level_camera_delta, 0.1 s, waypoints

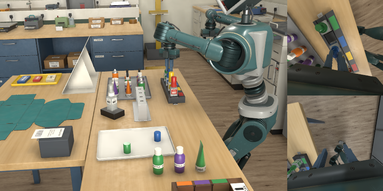R 410 459 2022, 0 100 0, 99 0 15, 52. L 134 525 1773, 0 100 0, 81 0 -59, 15. Base. Camera 650, -1 36 93, 100 2 0

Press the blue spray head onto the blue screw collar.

R498500500500501500500 L500501500499500500514 B500500500
